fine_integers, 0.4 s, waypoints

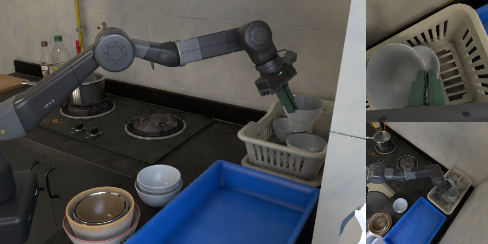R 907 -97 236, 47 -22 -86, -82 -47 -32, 4. Camera 418 -976 618, 19 90 -40, 98 -21 -1
90735,-9655,23606,-25137,15740,-8113,372

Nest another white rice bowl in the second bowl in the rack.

92488,-10490,17857,-25391,15800,-8032,0
